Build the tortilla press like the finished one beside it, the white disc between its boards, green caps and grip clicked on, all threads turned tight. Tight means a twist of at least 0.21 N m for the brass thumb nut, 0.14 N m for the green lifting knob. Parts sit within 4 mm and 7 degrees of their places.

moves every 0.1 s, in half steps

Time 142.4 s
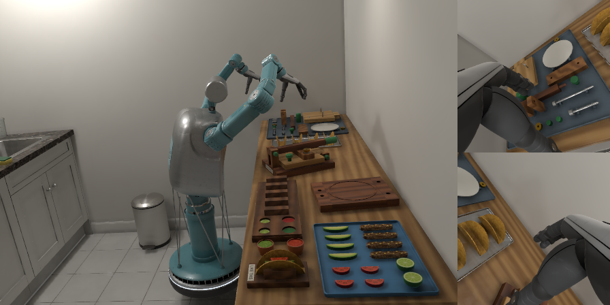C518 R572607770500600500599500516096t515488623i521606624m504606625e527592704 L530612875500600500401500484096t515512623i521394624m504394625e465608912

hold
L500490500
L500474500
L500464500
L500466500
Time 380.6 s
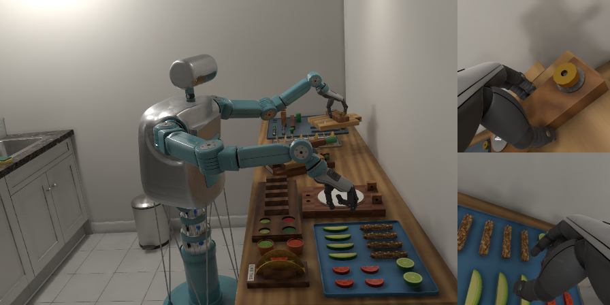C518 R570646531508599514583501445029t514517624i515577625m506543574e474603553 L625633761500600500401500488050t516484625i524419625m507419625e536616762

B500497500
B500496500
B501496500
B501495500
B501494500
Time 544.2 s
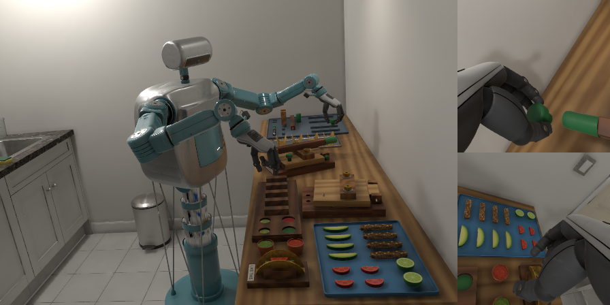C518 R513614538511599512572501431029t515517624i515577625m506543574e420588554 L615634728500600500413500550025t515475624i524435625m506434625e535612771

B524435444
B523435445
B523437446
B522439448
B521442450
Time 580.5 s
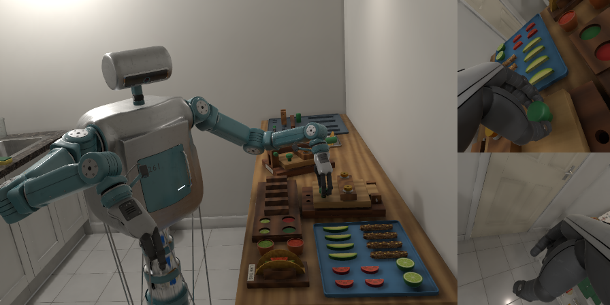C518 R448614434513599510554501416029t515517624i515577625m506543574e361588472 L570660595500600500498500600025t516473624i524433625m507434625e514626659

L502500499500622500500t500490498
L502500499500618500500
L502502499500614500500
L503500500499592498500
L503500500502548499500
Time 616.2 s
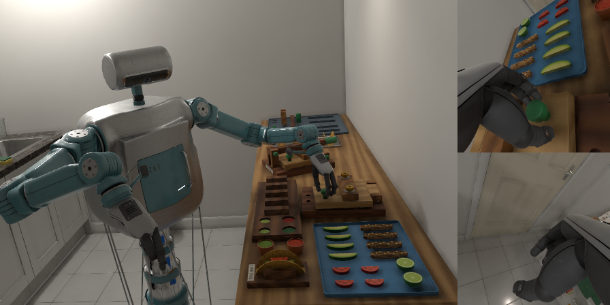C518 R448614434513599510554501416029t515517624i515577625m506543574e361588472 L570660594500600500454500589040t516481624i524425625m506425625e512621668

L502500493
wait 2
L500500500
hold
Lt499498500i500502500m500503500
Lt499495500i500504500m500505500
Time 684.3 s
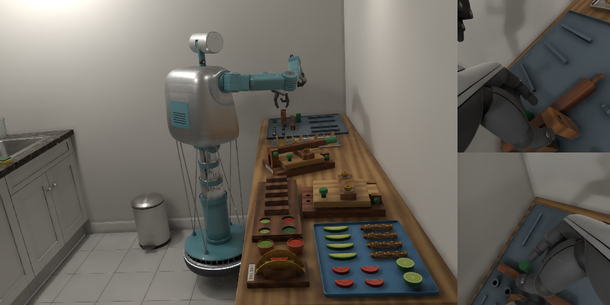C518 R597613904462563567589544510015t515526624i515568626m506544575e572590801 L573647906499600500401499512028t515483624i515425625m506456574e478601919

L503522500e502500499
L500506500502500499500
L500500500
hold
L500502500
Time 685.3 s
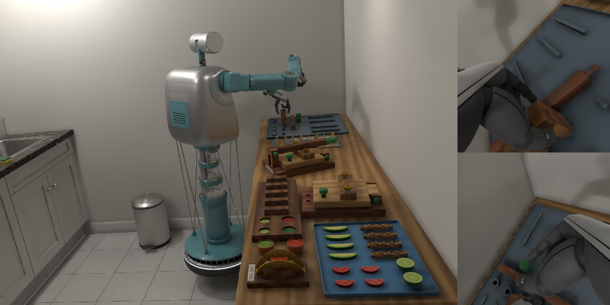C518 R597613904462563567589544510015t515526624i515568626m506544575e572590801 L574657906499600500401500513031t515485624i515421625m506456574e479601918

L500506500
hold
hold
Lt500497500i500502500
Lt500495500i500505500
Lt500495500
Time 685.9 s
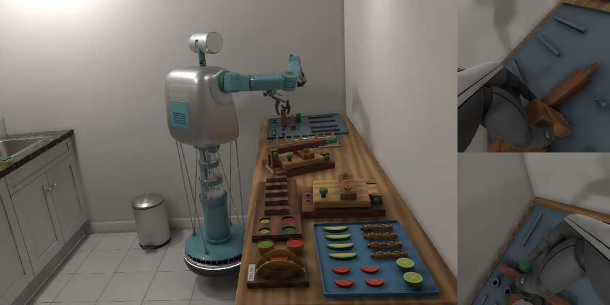C518 R597613904462563567589544510015t515526624i515568626m506544575e572590801 L574658906499600500401500513027t515482624i515424625m506456574e479601918

Lt500496500i500504500
Lt500496500i500504500
Li500504500
Lt500497500i500504500
Lt500497500i500504500
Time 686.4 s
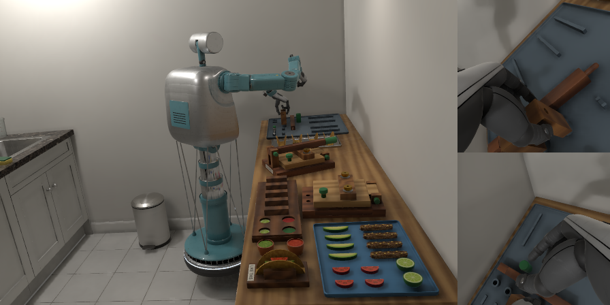C518 R597613904462563567589544510015t515526624i515568626m506544575e572590801 L574658906499600500401500513019t515477624i515430625m506456574e479601918

Lt500496500i500504500
Lt500501500i500499500
Lt500494499i500506499m500500499
Lt501487497i502513497m500500497
Lt501482495i502518495
Lt501483496m500500497
Lt501482496i502518495m500500497
Lm500500497
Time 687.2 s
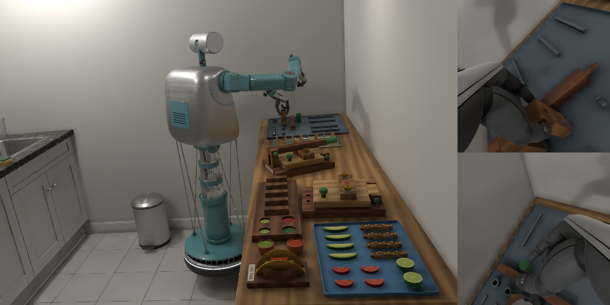C518 R597613904462563567589544510015t515526624i515568626m506544575e572590801 L574658906500600500401500513016t515475624i515432625m507456570e479601918

Lm500500497
Rt500498500i500502500 L500496500m500500497
Rt500492500i500508500 L498478501
Rt500489500i500511500 L493460504m500500497
L466456519
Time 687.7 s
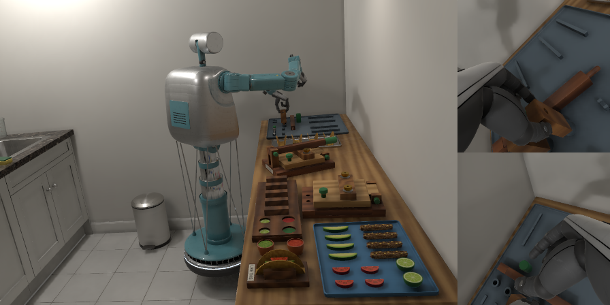C518 R597613904462563567589544510024t515520624i515574626m506544575e572590801 L573653906500600500401500513016t515475624i515432625m507456566e478599920

R497502503499500498500 L437462537
R486518512491502492500 L417468551m500499498e422488584
R472536522478504484500 L410472552e414486578
R455558534466504477500 L409474554e413488568
R445574543458506470500 L409472554e411488559
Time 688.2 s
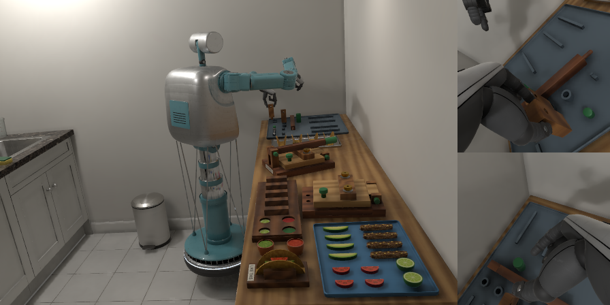C518 R592621908470576558594535502031t515515624i515579626m506544575e570589808 L553645918500600500401500513016t515475624i515432625m507455563e459596940

R439582548453506467500 L409472554e409488551
R439582548451506466500 L410472552e408486544
R439582546454506466500 L413474550e411486535
R445580540460506469500 L419476547e419490526
R467564526476504481500 L437482537e435490517
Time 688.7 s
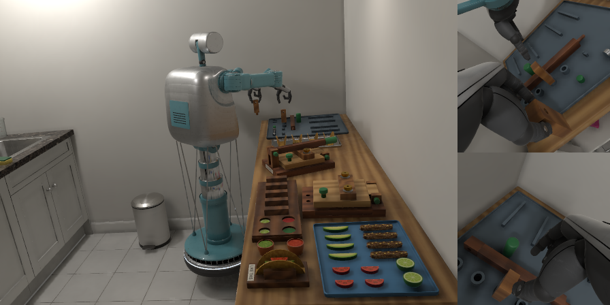C518 R577644919498598521599504489031t515515624i515579626m506544575e554591838 L530638932500600500401500513016t515475624i515432625m507455563e435593951

R485548510491502492500 L457488524e455490510
R499528498 L482492510500500500500
R502510499 L496498501
hold
R498500501
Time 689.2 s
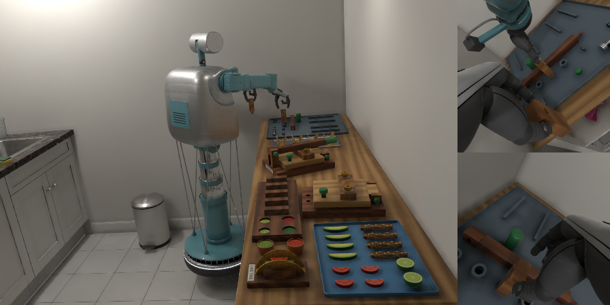C518 R576650920502598517599500487031t515515624i515579626m506544575e550594842 L524636935500600500401500513016t515475624i515432625m507455563e429592952

hold
hold
R502500499
hold
hold
hold
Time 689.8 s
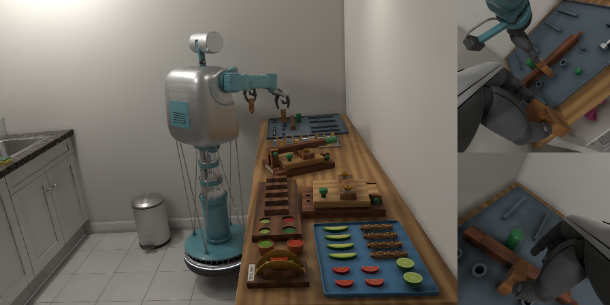C518 R576650920502598517599500488031t515515624i515579626m506544575e550594841 L524636935500600500401500513016t515475624i515432625m507455563e429592952

R500516500
R500532500499500498500
R498536501
R500530503
R500518500
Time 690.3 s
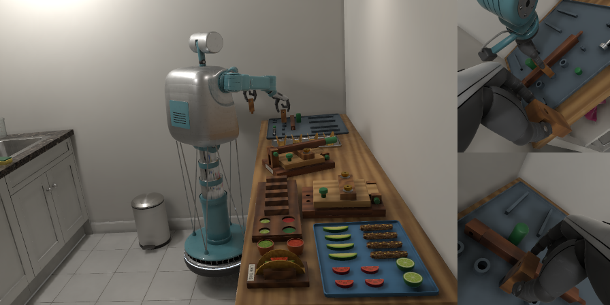C518 R576657920502599517599500488031t515515624i515579626m506544575e548597842 L524636935500600500401500513016t515475624i515432625m507455563e429592952

hold
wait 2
Rt500504500i500497500
Rt500507500i500495500
Ri500494500
Rt500505500i500494500
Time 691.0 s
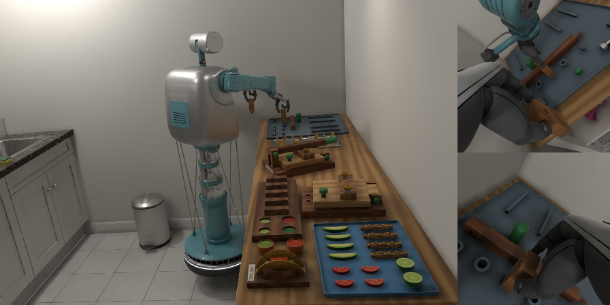C518 R576658920502599517599500488024t515521624i515575626m506544575e548597842 L524636935500600500401500513016t515475624i515432625m507455563e429592952

Rt500504500i500493500
Rt500504500i500493500
Rt500504500i500493500
Rt500503499i500495499m500500499
Rt501510498i502489497m500500497
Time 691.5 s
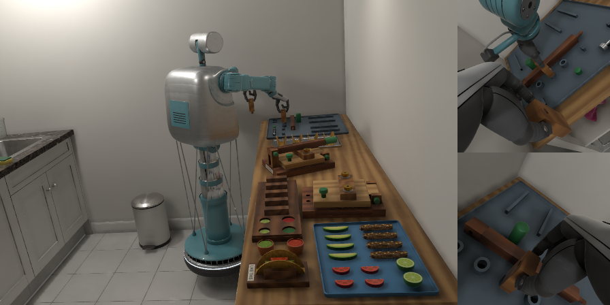C518 R576658920503599517599500488018t515523625i515569626m506544575e548597842 L524636935500600500401500513016t515475624i515432625m507455563e429592952

Rt502517496i503483495
Rt502519495i503482494m500500497
Rt501520495i502482495m500500497
Rm500500497
Rm500500497
Rt502520495m500500497
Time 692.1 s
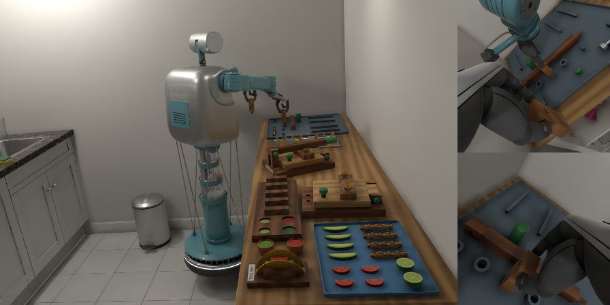C518 R576658920503599517599500488017t515524624i515568626m507544569e548597842 L524636935500600500401500513016t515475624i515432625m507455563e429592952

R500496500 L500496500
R500478500t502519495i503481494m500500497 L500482500
R500452500 L500462500
R500426500m500500497 L500440500
R500406500 L500424500
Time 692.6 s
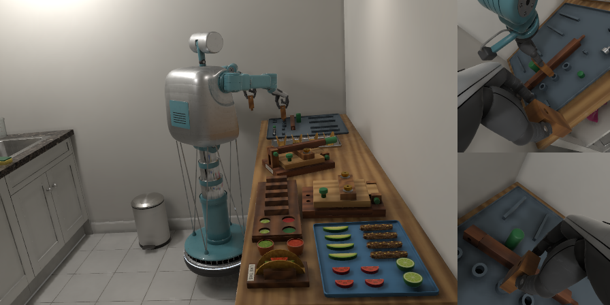C518 R576649920503599517599500488016t515524624i515568625m507544565e550592842 L524629935500600500401500513016t515475624i515432625m507455563e430589952

R500394500 L500420500
R500390500m500501498 L500426500
R500394500 L500442500
R500402500 L500460500
R500422500 L500480500
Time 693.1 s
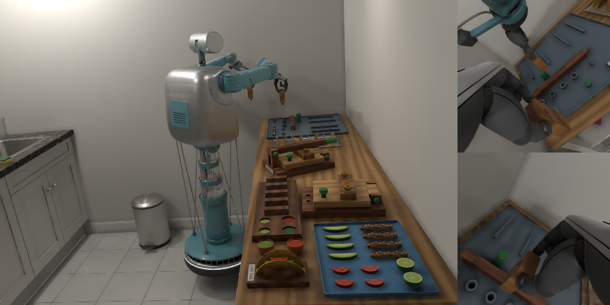C518 R576621920503599517599500487017t515524624i515568625m507545562e551578841 L524612935500600500401500513016t515475624i515432625m507455563e432582952

R500446500
R500474500
hold
hold
hold
B500497496
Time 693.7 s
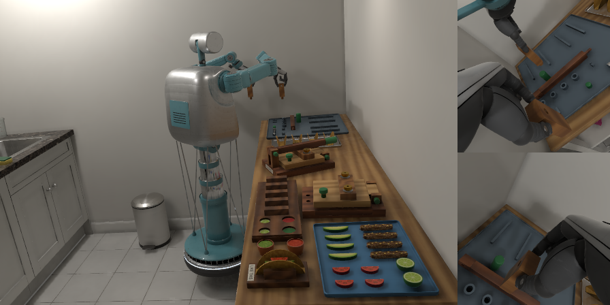C518 R576614920502599517599500487017t515524624i515568625m507545562e551574841 L524611935500600500401500513016t515475624i515432625m507455563e432582952

B499492489
B498486480
B498480472
R503498497 B497474465
B496469458
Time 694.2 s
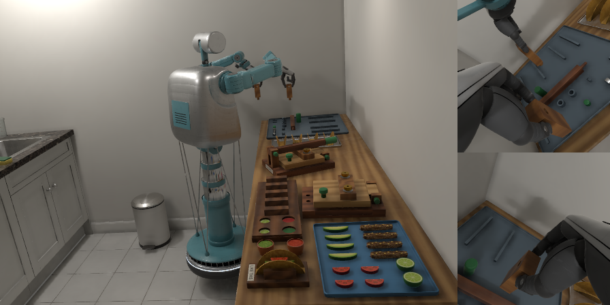C518 R588614901504599516598499479017t515524624i515568625m507545562e557574825 L538611921500600500402500521016t515475624i515432625m507455563e448582946

B495465452
B494461445
B494456439
B493453435
B492450431
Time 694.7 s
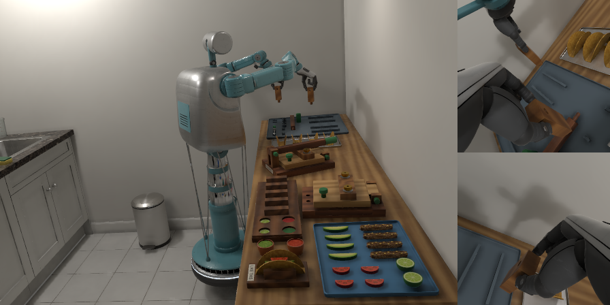C518 R614614849507599515591500458017t515524624i515568625m507545562e566574782 L569611879500600500409500542016t515475624i515432625m507455563e486582923

B492447426
B491445423
B490443421
B490442420
B491442419
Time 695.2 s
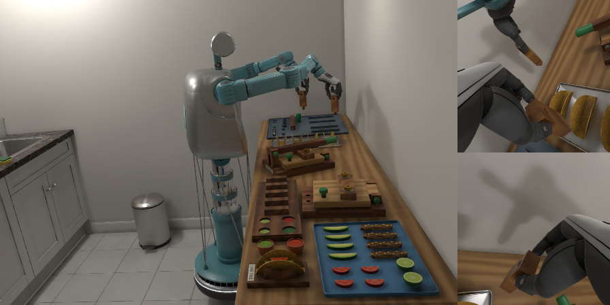C518 R628614771512599513574500433017t515524624i515567625m507545562e563574721 L594611813500600500426500567016t515475624i515432625m507455563e528582880

B491443420
R498500501 B490444421
B490445422
B491446425
B492448429
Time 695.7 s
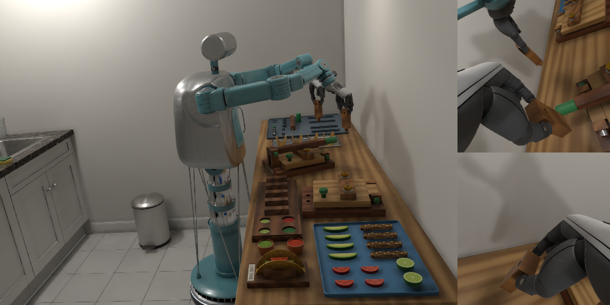C518 R618614692515599509551500414017t515524624i515567625m507545562e541574664 L599611742500600500449500586016t515475624i515432625m507455563e556582825

B493452433
B494455437
B494459442
B495463449
B496468455
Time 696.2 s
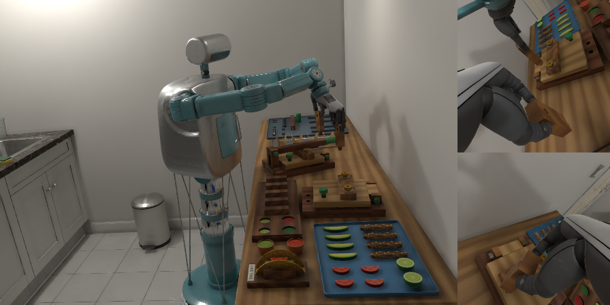C518 R594614634517598505529500404017t515524624i515567625m507545562e513574625 L587611687500600500471500596016t515475624i515432625m507455563e565582779

B497473462
B497478470
B498484478
B499489485
B500495492
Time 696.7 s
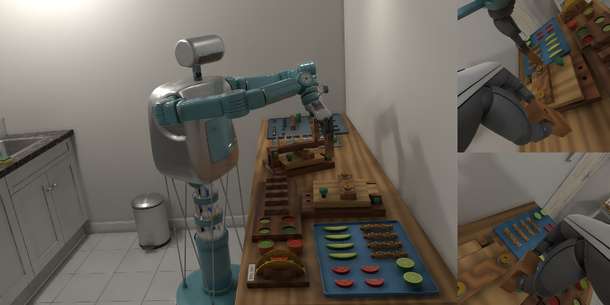C518 R579614610517598503519500402017t515524624i515567625m507545562e497574610 L578611664500600500482500598016t515475624i515432625m507455563e566582757

hold
hold
hold
hold
R499482498 L493512483500488500500
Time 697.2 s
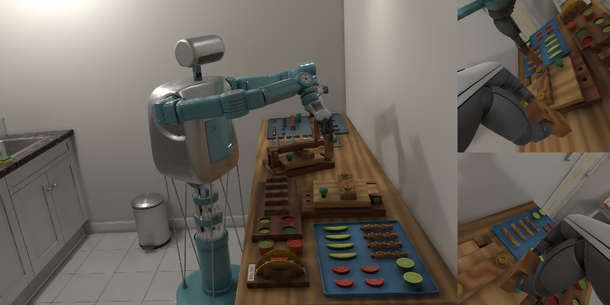C518 R579614610517599503518500402017t515524624i515567625m507545562e497574610 L578611664500600500482500598016t515475624i515432625m507455563e566582756

R500462500 L485526465500472500500
R501446502 L475540445500458500500
R500442500 L471550430500446500500
R499448498 L467556423500440500500
R499462498 L467556420500438500500
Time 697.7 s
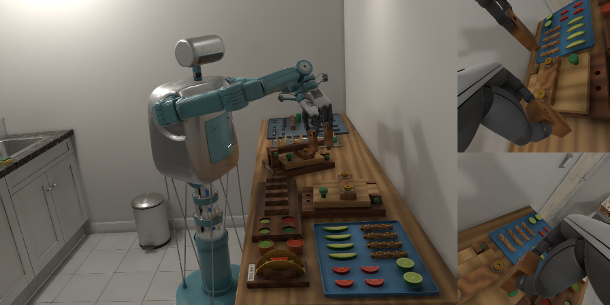C518 R579601610517599503518500402017t515524624i515567625m507545562e497567612 L572622649499600500445499584016t515475624i515432625m507455563e566584741

R500482500 L467556420500438500500
R500494500 L467558420499438498500
L467558420499436498500e454522378
L468558421500438500500e440520374
L469556426500442500500
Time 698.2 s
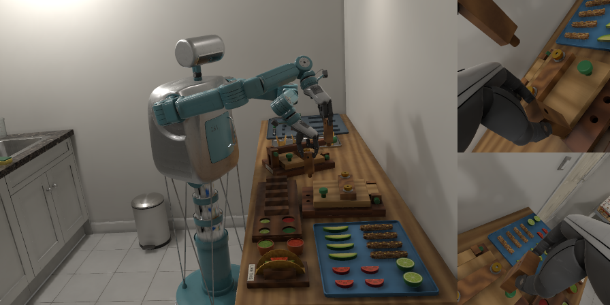C518 R579599610517599503518500402017t515524624i515567625m507545562e497565613 L563637627499600500409499541016t515475624i515432625m507455563e556590710

L474554437500450500500
L483548462500468500500
L494540487
L500524500499498498500
L501508502
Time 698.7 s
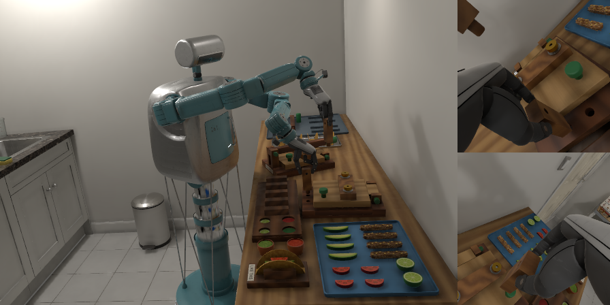C518 R579599610517599503518500402017t515524624i515567625m507545562e497566613 L559649619500600500401500517016t515475624i515432625m507455563e545596696

L500502500
hold
hold
hold
R501500502
L501498502
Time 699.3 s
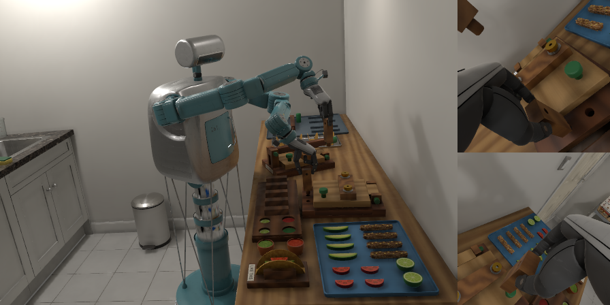C518 R579599610517599503518500402017t515524624i515567625m507545562e497566613 L559649619500600499402500517016t515475624i515432625m507455563e545596696

hold
hold
hold
L500502500501500502500
L500504500501500504500
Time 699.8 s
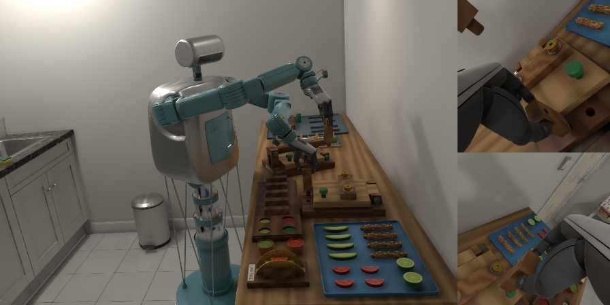C518 R579599610517599503518500402017t515524624i515567625m507545562e497566613 L559649619499600500402499517016t515475624i515432625m507455563e545596696

L499508498
L500510500
L500512500
L500510500
L500506500
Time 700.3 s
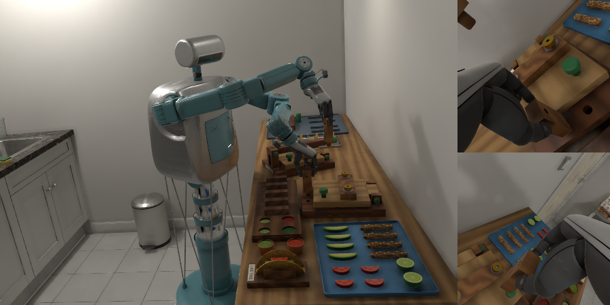C518 R579599610517599503518500402017t515524624i515567625m507545562e497566613 L559652619498600500402498517016t515475624i515432625m507455563e545597696

hold
hold
L498512501
L498520501
L500516500
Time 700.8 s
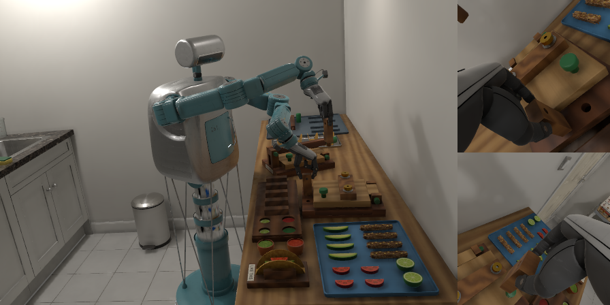C518 R579599610517599503518500402017t515524624i515567625m507545562e497566613 L559654619498600500402498517016t515475624i515432625m507455563e544599696

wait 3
L500500500t500491498i501509498
Lt500499500i500501500
Lt500501500i500499500
Lt500502500i500498500
Lt500502500i500498500
Lt500503500i500498500
Lt500507500i500494500m500501504
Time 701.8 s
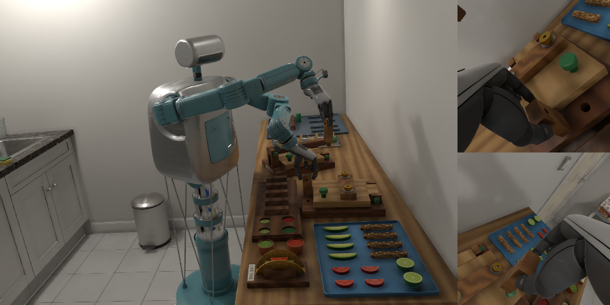C518 R579599610517599503518500402017t515524624i515567625m507545562e497566613 L559655619498600500402498517022t515479625i515428625m507455563e544599696

Lt500506500m500502507
Lm500501509
hold
Lm500499504
Lm500500502
Lm500500502
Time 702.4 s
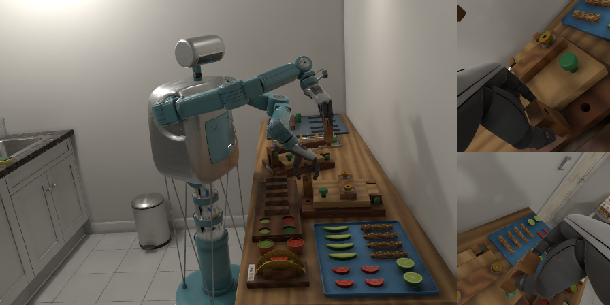C518 R579599610517599503518500402017t515524624i515567625m507545562e497566613 L559655619498600500402498517029t515484625i515423625m507457573e544599696

hold
hold
R493516498500488500500 L500482500
R483534496500472500500 L498462504500502500500
R474556491500456500500 L493452519500512500500e531472526
R465568491500446500500 L489450542500522500500
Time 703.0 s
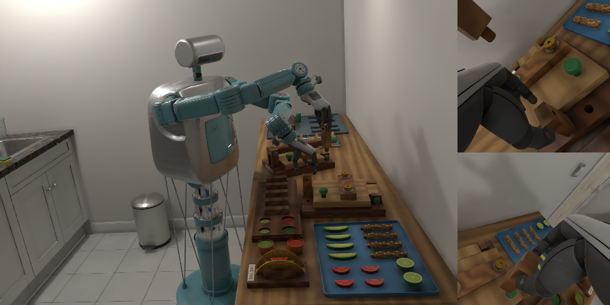C518 R576606609516599505536499407017t515524624i515567625m507545562e492570602 L559648620498600500402498521029t515484625i515423625m507457574e547596699

R461576492500440500500 L486448563500532500500
R461578492501438502500 L482450574501538502500
R461580492501438502500 L480454574503538500500
R462580490502438499500 L481458567501534502500
R461580489502438499500 L487468552501528502500
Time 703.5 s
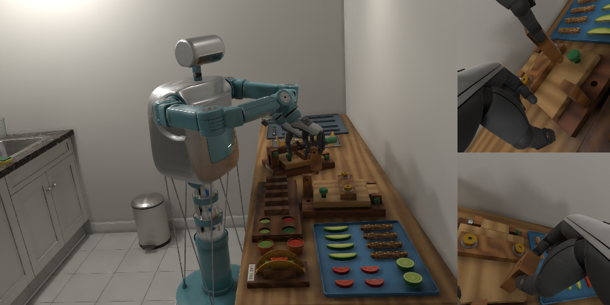C518 R566627607511599513581499441017t515524624i515567625m507545562e474582582 L554636638499600500413499550029t515484625i515423625m507456574e561591719

R462578490501438502500 L491480535501520502500
R465576491501442502500 L495490518
R469572492502452499500
R482560495500470500500
R493542498 L500500500500500500500
